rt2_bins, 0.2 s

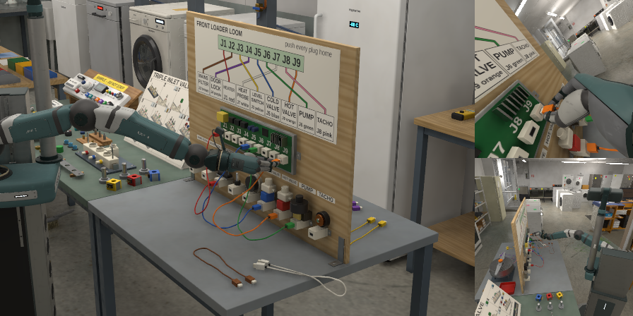R 248 875 253, -39 90 -17, 92 39 -4, 5, tips 14 32 124, 16 59 126, 7 45 63. Base. Camera 2286 465 995, -93 14 -33, 15 99 -1

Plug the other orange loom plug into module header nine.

0 128 128 128 130 129 128 255 128 128 128 128 128 128 128 128 128 128 128 128
